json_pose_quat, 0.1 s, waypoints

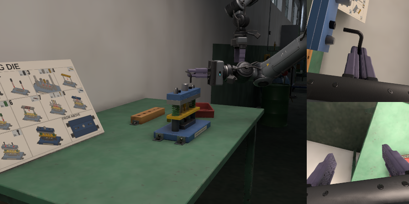R 245 -306 1091, 0 0 -100, 0 100 0, 94. L 543 161 1062, 99 13 0, 0 3 100, 6. Base. Camera 650 1328 1160, 3 -98 -18, -100 -3 0
{"right": {"position": [0.245, -0.306, 1.091], "rotation": [0.000, 0.000, 1.000, 0.000], "gripper": 0.094}, "left": {"position": [0.543, 0.161, 1.062], "rotation": [0.474, 0.459, 0.537, 0.525], "gripper": 0.006}, "base": [0.000, 0.000, 0.000]}

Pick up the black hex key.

{"right": {"position": [0.245, -0.306, 1.090]}, "left": {"position": [0.545, 0.162, 1.056], "rotation": [0.469, 0.466, 0.530, 0.532], "gripper": 0.000}}
